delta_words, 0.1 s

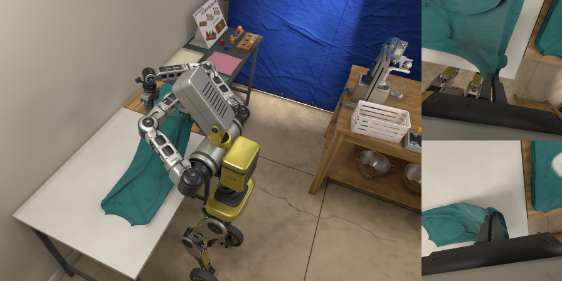R -276 1105 1269, -7 100 3, 42 0 91, 4. L -74 1102 1181, -5 100 2, 41 0 91, 5. Base. Camera 1385, 3 73 68, 100 -4 0

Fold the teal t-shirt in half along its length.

R up 15 away 1 tipaway 0 close 4 L up 15 tipaway 0 close 5 B500500500
